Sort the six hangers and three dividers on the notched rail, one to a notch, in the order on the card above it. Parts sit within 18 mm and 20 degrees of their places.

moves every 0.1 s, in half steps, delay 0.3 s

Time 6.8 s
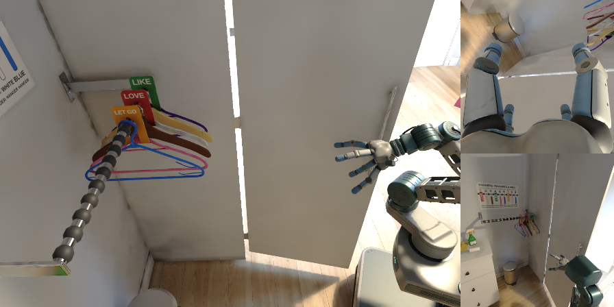C539 R591692460413550506486464592160t500407658i593500658m500593658r407500658e692694426

hold
B495500506
B482500521
B468499538
B461498546
R501500498 B464499541
B476499525
B492500513
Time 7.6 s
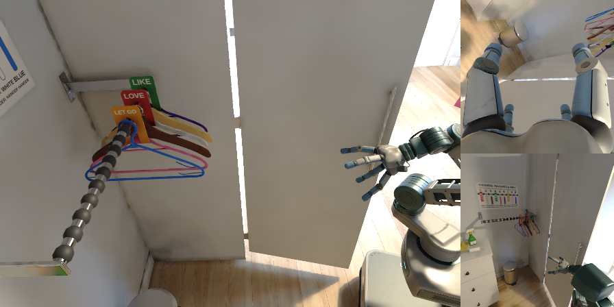C539 R599692446413550498477464591160t500407658i593500658m500593658r407500658e703694422

R496502502 B501500514
B503500528
R501498498 B502500546
B503500560
B504500567
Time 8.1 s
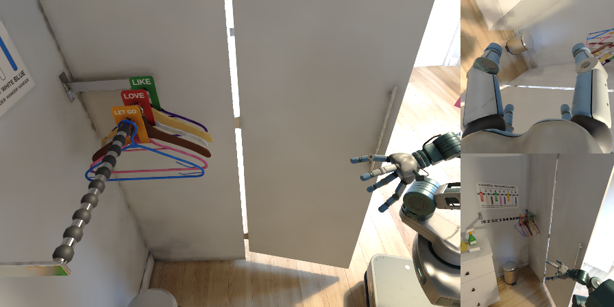C539 R602692436414550490469464588160t500407658i593500658m500593658r407500658e708694421

B504500568
B504500564
B504500557
B503500545
B502500530
